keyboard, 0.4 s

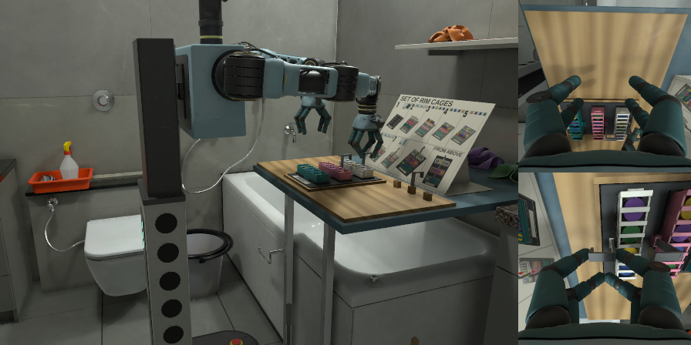R 351 292 1353, -1 100 1, -95 0 -32, 29, tips 19 -25 131, 19 20 130, -19 6 126, -19 -6 126. L 193 233 1491, 0 100 0, 94 0 35, 64, tips 19 40 131, 19 -40 131, -19 -40 131, -19 39 131. Base. Camera 380, 0 26 97, 100 0 0

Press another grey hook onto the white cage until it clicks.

R> r1 w1 z19 thumb 0 -7 0 index 0 13 1 middle 0 20 4 ring 0 -20 4
